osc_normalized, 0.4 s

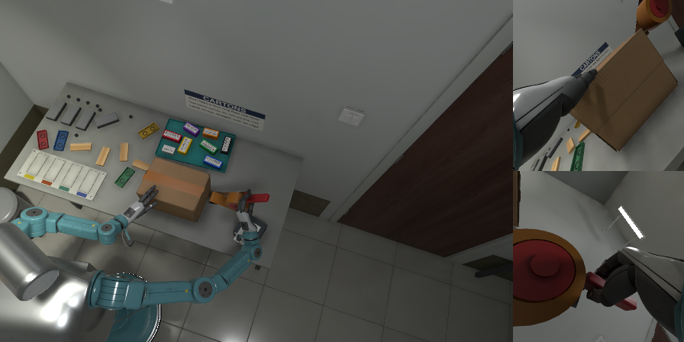R 507 -622 281, 99 -14 -1, 9 56 82, 17, tips 14 28 124, 22 58 124, 4 62 125. L 435 -183 134, 41 -20 -89, -81 36 -46, 30, tips 56 -104 75, 27 -143 97, 4 -153 102. Base. Camera -32 -604 1758, 41 -2 -91, 13 -99 8

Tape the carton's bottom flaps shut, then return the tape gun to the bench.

[-0.002, 0.126, -0.057, 0.127, -0.028, -0.032, 0.97, 0.000, 0.012, -0.006, 0.000, 0.000, 0.000, 0.000, 0.000, 0.000, 0.000, 0.000, 0.000, 0.000, 0.000, 0.000, 0.70, 0.000, 0.000, 0.000, -0.005, -0.002, -0.007, 0.000, 0.000, 0.000, 0.000, 0.000, 0.000]
